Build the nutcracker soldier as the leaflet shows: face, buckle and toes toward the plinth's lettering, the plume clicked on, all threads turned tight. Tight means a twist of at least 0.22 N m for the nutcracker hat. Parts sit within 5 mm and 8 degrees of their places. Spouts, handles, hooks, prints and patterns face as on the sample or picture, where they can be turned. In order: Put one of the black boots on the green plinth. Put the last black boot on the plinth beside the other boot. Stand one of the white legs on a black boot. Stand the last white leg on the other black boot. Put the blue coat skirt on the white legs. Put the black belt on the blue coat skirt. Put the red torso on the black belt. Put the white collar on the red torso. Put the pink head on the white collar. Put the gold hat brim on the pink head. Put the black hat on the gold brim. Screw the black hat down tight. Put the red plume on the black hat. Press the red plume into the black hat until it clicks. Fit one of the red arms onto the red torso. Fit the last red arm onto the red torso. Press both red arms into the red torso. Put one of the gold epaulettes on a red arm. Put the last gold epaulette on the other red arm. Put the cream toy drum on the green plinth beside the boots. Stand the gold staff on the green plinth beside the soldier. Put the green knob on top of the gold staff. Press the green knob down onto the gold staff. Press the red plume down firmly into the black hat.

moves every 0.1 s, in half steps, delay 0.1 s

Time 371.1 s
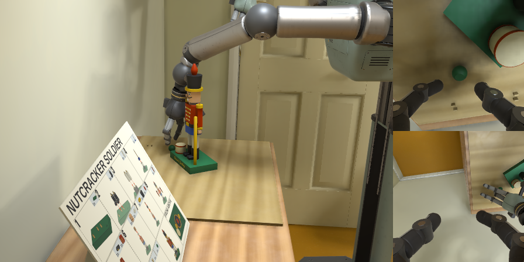C519 R535556670477597504484500401044t500468645i523603629m500530646r477602630e585473733 L481641625484598508457500410039t500530645i523397629m500473647r477398630e546535578

L501528496t500496500i500502502m500506499r500500499
L503522497t500499500i500501500m500501500r500498498
L503510499t500496500m500504500r500498498
Lt500495500m500504500
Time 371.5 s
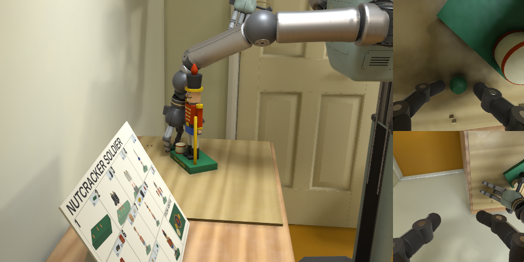C519 R535556670477597504484500401044t500468645i523603629m500530646r477602630e585473733 L481647625484598508457500410034t500527645i523398629m500476646r477401632e546539579

Li500498498m500504500
Lt500495500m500504500
Lt500495500m500504500
Lm500504500
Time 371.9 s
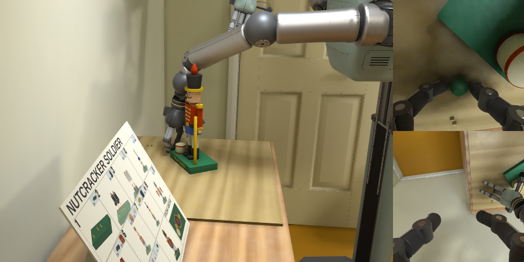C519 R535556670477597504484500401044t500468645i523603629m500530646r477602630e585473733 L481647625484598508457500410026t500523645i523402633m500480646r477400632e546540579

Lt500496500m500504500
Lt500498499m500503499
Lt500494498i500499499m500510496r500499499
L503496497t500489496i500502502m500517493r500503502
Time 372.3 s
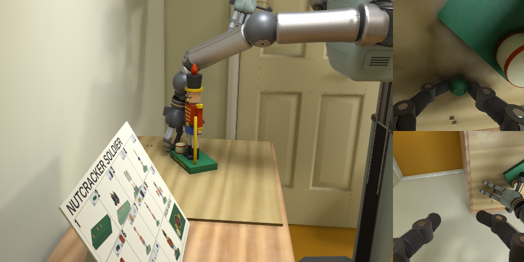C519 R535556670477597504484500401044t500468645i523603629m500530646r477602630e585473733 L481647625484598508457500410021t500520645i523401632m500482647r477400632e546540579

L503490497t500488495i500505504m500518492r500506505
L503480497t500487495i500506504m500518493r500507505
L503460499i500506504r500505503
L503438499t500488496i500506504r500504502
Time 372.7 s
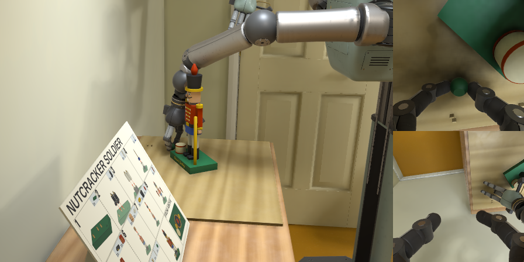C519 R535556670477597504484500401044t500468645i523603629m500530646r477602630e585473733 L481645625484598508457500410018t500519644i523406636m500484646r477407637e546538578

L505416498i500507504r500506503
L505402498i500507504r500507504
L503394499e506434496
L503394497i500506503r500507504e508434501
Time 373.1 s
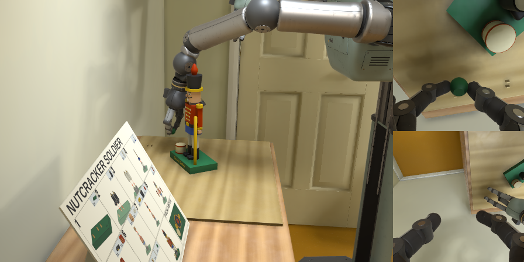C519 R535556670477597504484500401044t500468645i523603629m500530646r477602630e585473733 L481629625484598508457500410018t500519644i523414641m500484646r477413641e546527574

L503392497
L504394500i500505502r500505502
L505396498i500504502
L503392497
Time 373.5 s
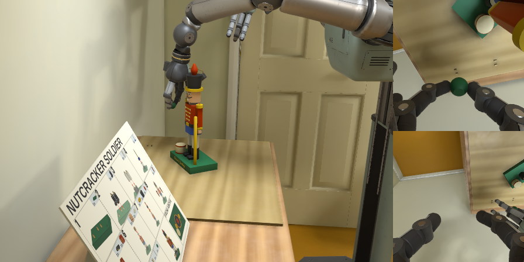C519 R535556670477597504484500401044t500468645i523603629m500530646r477602630e585473733 L481603625484598508457500410018t500519644i523420644m500484646r477421645e549510573

L504392495498502499500
L507390494498508499500
L510398485499518497500
L516408472499528497500e527444498
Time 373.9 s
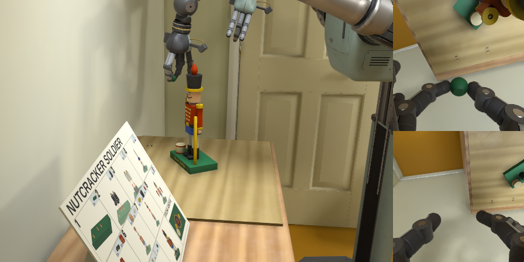C519 R535556670477597504484500401044t500468645i523603629m500530646r477602630e585473733 L481582624484598508454500411018t500519644i523422645m500484646r477422645e552501574

L523424453498538499500e528446474
L531436435498548499500
L536454422499552497500
L540468412499552497500
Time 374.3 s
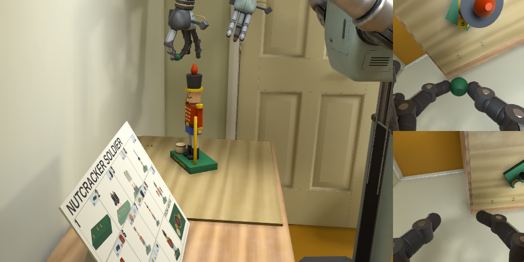C519 R535556670477597504484500401044t500468645i523603629m500530646r477602630e585473733 L485565616488599511432499427018t500519644i523422645m500484646r477422645e559489567

L544480408499552497500
L546492408500552500500
L543508416502550501500
L536528426502544501500
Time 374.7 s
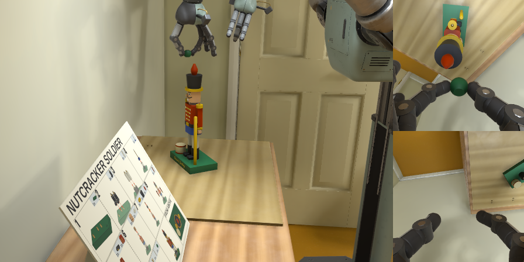C519 R535556670477597504484500401044t500468645i523603629m500530646r477602630e585473733 L494561596494599515409500459018t500519644i523422645m500484646r477422645e567482549

L527554444501532498500e501526449
L518574462501520498500e487542456
L511592478500510500500e480548468
L506598491
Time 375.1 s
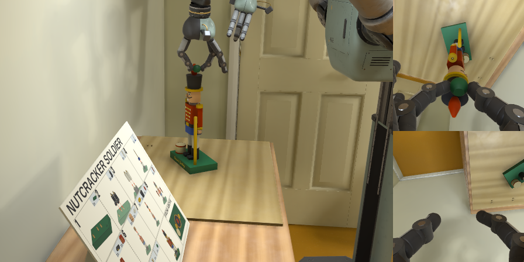C519 R535556670477597504484500401044t500468645i523603629m500530646r477602630e585473733 L501574583498598517401501485018t500519644i523422645m500484646r477422645e568489534

L503598497
L502586501500500500500
L502570501e475554492
L502552501
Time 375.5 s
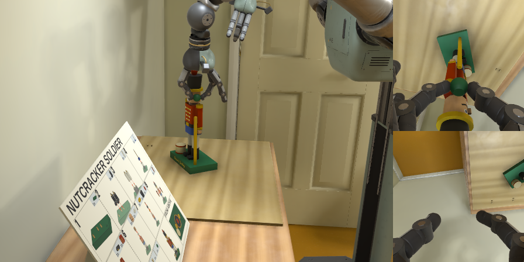C519 R535556670477597504484500401044t500468645i523603629m500530646r477602630e585473733 L501595582499599517401501486018t500519644i523422645m500484646r477422645e563500531

L503530499
L502514501
hold
hold
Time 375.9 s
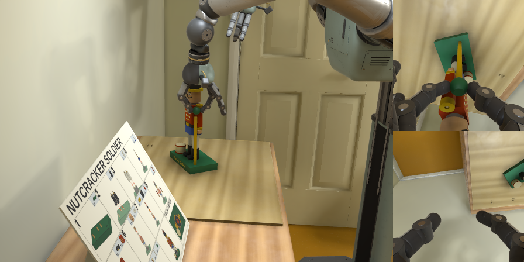C519 R535556670477597504484500401044t500468645i523603629m500530646r477602630e585473733 L501601582498599517401501486018t500519644i523422645m500484646r477422645e562504530

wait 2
L503498499
hold
L502500501
L501502503499500502500
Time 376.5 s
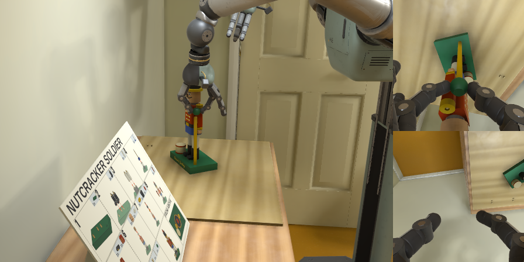C519 R535556670477597504484500401044t500468645i523603629m500530646r477602630e585473733 L501601582498599517401501486018t500519644i523422645m500484646r477422645e562504530

L500504504
L501506503501500503500
L502508501
L503512499
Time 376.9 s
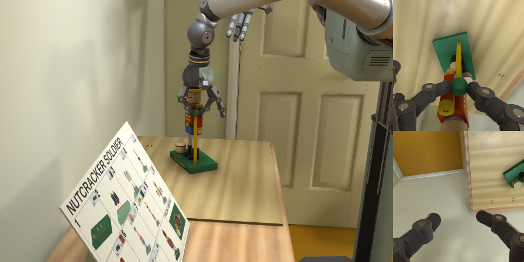C519 R535556670477597504484500401044t500468645i523603629m500530646r477602630e585473733 L501602583497598517401500486018t500519644i523422645m500484646r477422645e562504530

hold
hold
L504500501
hold
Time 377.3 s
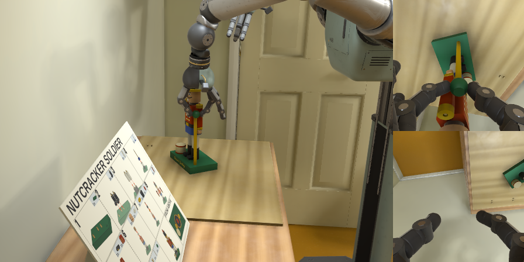C519 R535556670477597504484500401044t500468645i523603629m500530646r477602630e585473733 L501603583497598517401499486018t500519644i523422645m500484646r477422645e561505530

hold
L503500499
hold
Lt500481492i500498499m500528487r500498499
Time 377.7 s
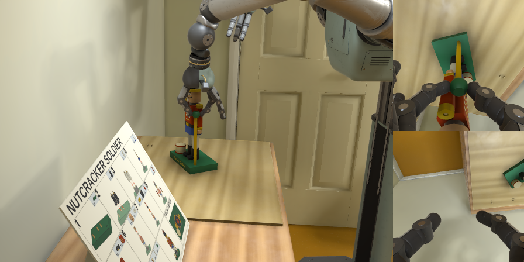C519 R535556670477597504484500401044t500468645i523603629m500530646r477602630e585473733 L501603583497598517401499486018t500519644i523422645m500484646r477422645e561505530

L503498497t500473486m500539477
Lt500486494i500499500m500521491r500499500
L503498497t500501500i500501500m500499500r500501500
hold
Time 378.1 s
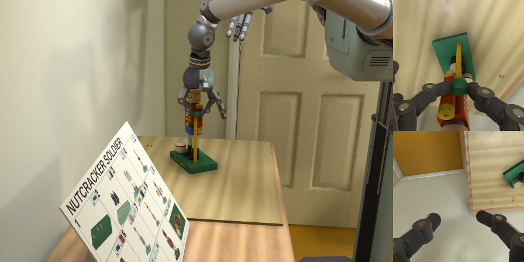C519 R535556670477597504484500401044t500468645i523603629m500530646r477602630e585473733 L501603583497598517401499486018t500519644i523421645m500484646r477420644e562505530

Lt500501500m500499500
Lt500501500m500499500
Lt500502500
Lt500504500m500497500
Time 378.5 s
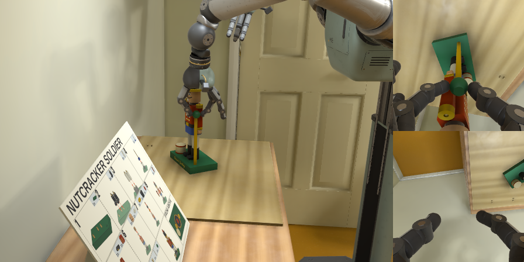C519 R535556670477597504484500401044t500468645i523603629m500530646r477602630e585473733 L501603582497598517401499486022t500521644i523422645m500481646r477422644e562505529

Lt500504500
Lt500502500i500495498m500497500r500495498
Lt500501500i500486492m500498500r500489495
Lt500501500i500483491m500498500r500483490
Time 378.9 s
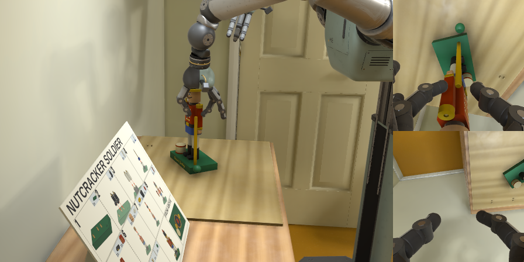C519 R535556670477597504484500401044t500468645i523603629m500530646r477602630e585473733 L501603583497598517401499486028t500524644i523420644m500479646r477420644e562505529

Li500484490
L501502496496506500500i500488491r500488492
L499506491489516500500r500492494
L498508488486524498500i500493494r500494495
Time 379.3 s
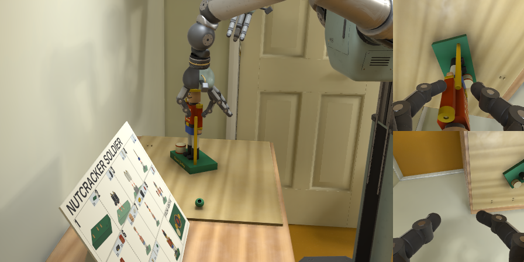C519 R535556670477597504484500401044t500468645i523603629m500530646r477602630e585473733 L501604581498599514400499491030t500525645i523404634m500477646r477402633e561504532

L499510487483530500500i500494495r500496496e479506535
L497516486483530500500e479516530
L500524485484528498500e480522529
L500534489487520499500r500499500e481530520
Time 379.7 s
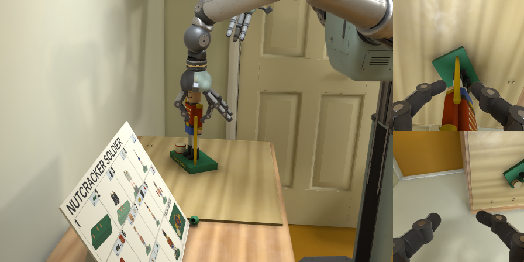C519 R535556670477597504484500401044t500468645i523603629m500530646r477602630e585473733 L500607579501600504401500511030t500525645i523398630m500477646r477398629e558505536

L502548494e482536512
L503560499e486534507
L501562498
L503552499
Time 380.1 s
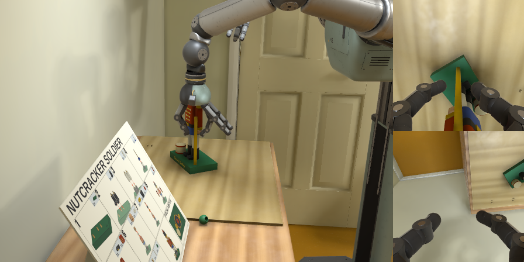C519 R535556670477597504484500401044t500468645i523603629m500530646r477602630e585473733 L500619578501600499401501517030t500525645i523398630m500477646r477397629e555512539

L502536501
L501522503
L503518503
L504514501
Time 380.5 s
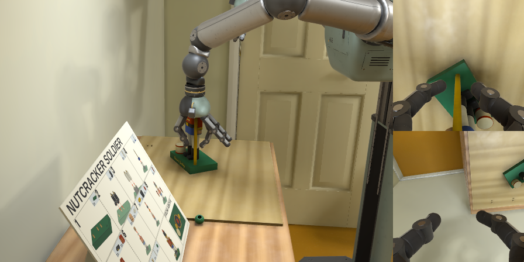C519 R535556670477597504484500401044t500468645i523603629m500530646r477602630e585473733 L500626578501600499401501517030t500525645i523398630m500477646r477398629e553517540

L502514501500502500500
L502514501e495522502
L504514501e496526499
L502514501e496524500
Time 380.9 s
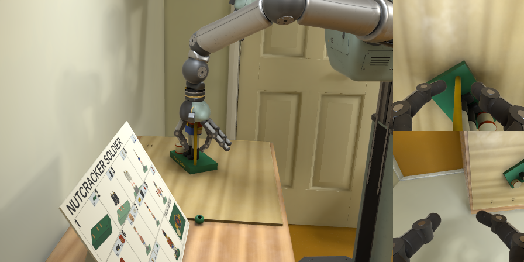C519 R535556670477597504484500401044t500468645i523603629m500530646r477602630e585473733 L500630578501600499402501518030t500525645i523398630m500477646r477398629e552520540

L504512501
L504514500
hold
hold
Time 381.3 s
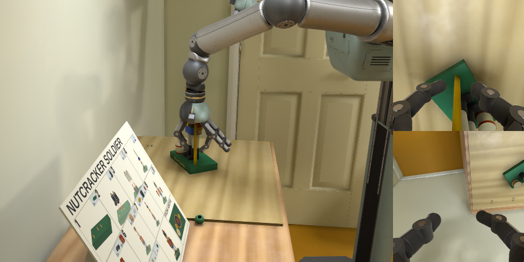C519 R535556670477597504484500401044t500468645i523603629m500530646r477602630e585473733 L500630579501600500402501518030t500525645i523398630m500477646r477398629e552522540

hold
hold
L505512493
L506512491
L506510490
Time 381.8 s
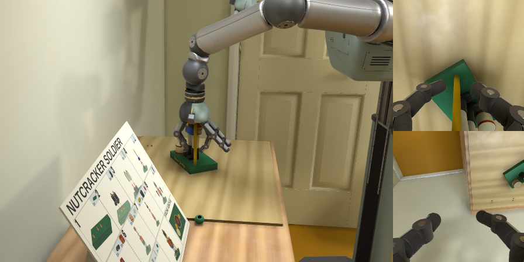C519 R535556670477597504484500401044t500468645i523603629m500530646r477602630e585473733 L499630579501600501402501518030t500525645i523398630m500477646r477398629e552523539

L505508487
L504508489
L506508491
L505508493
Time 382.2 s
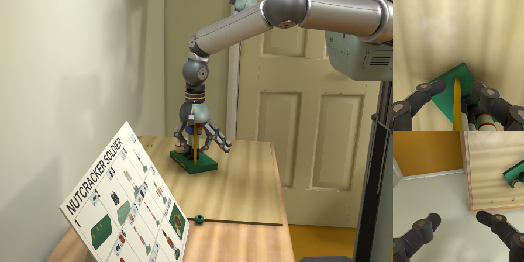C519 R535556670477597504484500401044t500468645i523603629m500530646r477602630e585473733 L500630577501600500402501518030t500525645i523398630m500477646r477398629e552522538

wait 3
L503504497
L503500497
L503490497
L503474499t500502500m500497500
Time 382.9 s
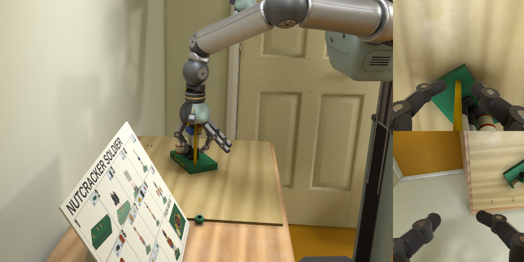C519 R535556670477597504484500401044t500468645i523603629m500530646r477602630e585473733 L500630576501600500402501518030t500525645i523398630m500477646r477398629e553522538

L503450499t500503500
L505432498
L504420495
L503414488
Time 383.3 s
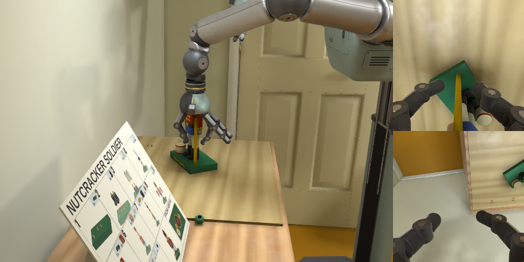C519 R535556670477597504484500401044t500468645i523603629m500530646r477602630e585473733 L500621576501600500402501518035t500527645i523398630m500475646r477398629e554517537

L503432477497500501500
L501454466497502503500
L503486445491506505500
L503512428484508508500e514490482
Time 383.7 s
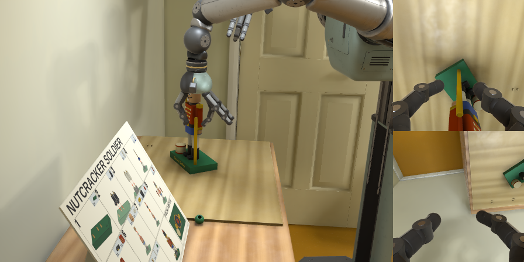C519 R535556670477597504484500401044t500468645i523603629m500530646r477602630e585473733 L500606571500600498402500518036t500528645i523398630m500474646r477398629e558509533

L508534417473512513500
L511544414468516515500
L514550413465518516500
L513550415465516516500e503534475
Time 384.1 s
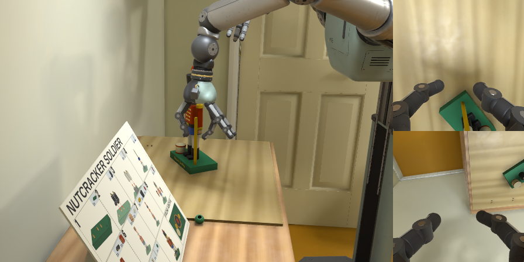C519 R535556670477597504484500401044t500468645i523603629m500530646r477602630e585473733 L501612554491598481404496528036t500528645i523398630m500474646r477398629e561508529

L514552413464516516500e502544475
L514552413464516514500e502552473
L513550415464516514500e499548482
L513552415462514513500e498558484
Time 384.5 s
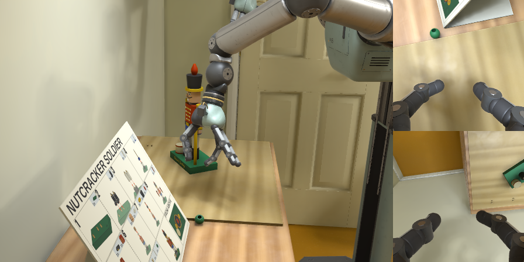C519 R535556670477597504484500401044t500468645i523603629m500530646r477602630e585473733 L503623535477588459409495541036t500528645i523398630m500474646r477398629e562516523

L513548419463512511500e499560487
L512544427467512508500e499566487
L509536439471510508500e505560487
L508528454478506506500e507554488
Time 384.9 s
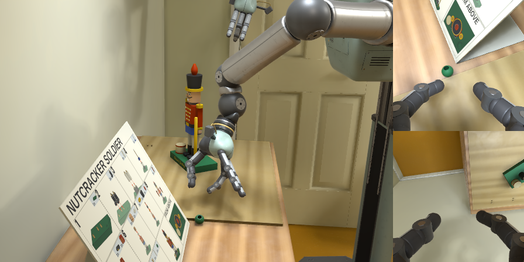C519 R535556670477597504484500401044t500468645i523603629m500530646r477602630e585473733 L505634517465573441414501551036t500528645i523398630m500474646r477398629e563528519

Re496502499 L506516470485504505500
L505508483492502503500
hold
hold
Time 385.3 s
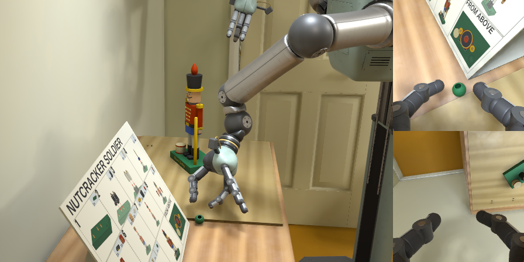C519 R535557670477597504484500401044t500468645i523603629m500530646r477602630e585473733 L506638509461565434416504554036t500528645i523398630m500474646r477398629e564536516

hold
hold
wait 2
L501500503
hold
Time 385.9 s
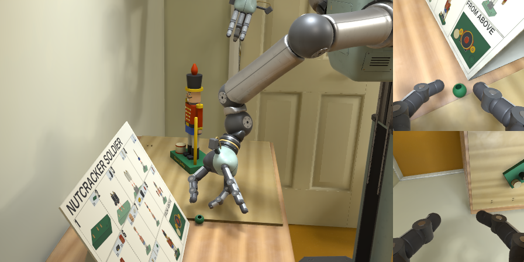C519 R535556670477597504484500401044t500468645i523603629m500530646r477602630e585473733 L506638509461564434416504554036t500528645i523398630m500474646r477398629e564536517

L501498503
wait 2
L499506497t500499500
L496516494t500497500m500504499
L495528491501500503500t500499500m500501500e508532497
